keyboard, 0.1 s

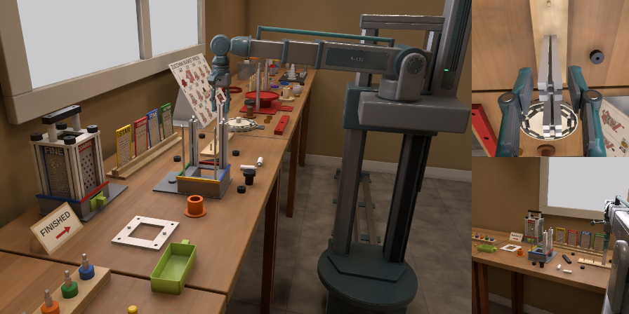R -51 369 1419, 0 100 0, -97 0 25, 37. Base. Camera 508, 1 37 93, 100 -2 0

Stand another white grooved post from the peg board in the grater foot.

> x25
